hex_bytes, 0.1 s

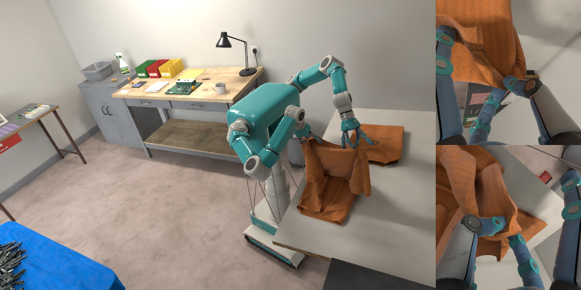R 223 903 1292, 23 91 35, 56 -42 71, 0, tips 0 -11 121, 75 0 122, 0 2 124, -75 0 122. L 421 908 1173, 10 86 -51, 85 19 49, 0, tips 0 1 122, 76 0 122, 0 -12 123, -83 0 119. Base. Camera 2000, -13 54 83, 97 23 0

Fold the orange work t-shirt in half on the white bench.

7F279C7F97FE7FF814FFF8008008008008008008008008008008008007F37BA84681B7FC810FFF800800800800800800800800800800800800800800800
